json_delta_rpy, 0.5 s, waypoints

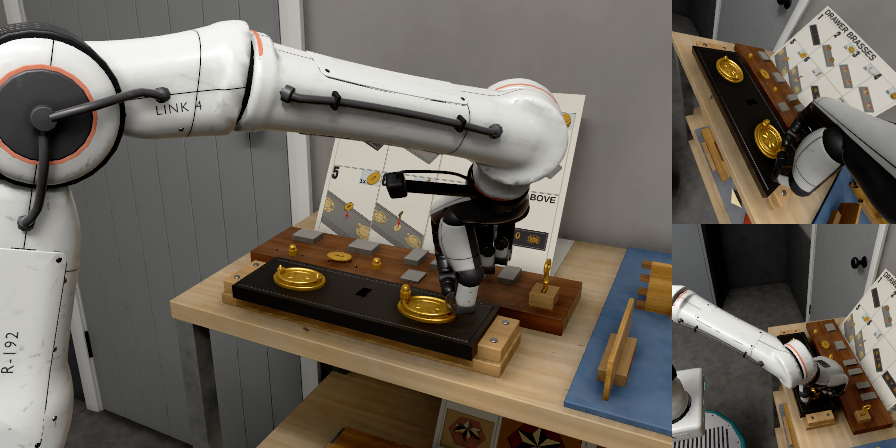R 563 -202 59, 0 1 -100, 85 53 0, 1, tips 25 50 154, 26 81 157, 10 63 101, -14 58 91, -31 57 82. Base. Camera -158 -458 471, 80 47 -37, 50 -87 -3

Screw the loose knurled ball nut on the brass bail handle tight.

{"arm": {"position": {"x": 0.4, "y": -0.1, "z": 0.3}, "rotation": {"roll": -0.1, "pitch": 0.0, "yaw": -0.5}, "grip": 0.00, "thumb": {"thumb_x": -14.8, "thumb_y": 5.0, "thumb_z": 0.2}, "index": {"index_x": 13.1, "index_y": -3.8, "index_z": 0.4}, "middle": {"middle_x": 0.0, "middle_y": 0.0, "middle_z": -0.3}, "ring": {"ring_x": -0.1, "ring_y": 0.9, "ring_z": -0.8}, "little": {"little_x": 0.3, "little_y": 0.0, "little_z": 0.1}}}
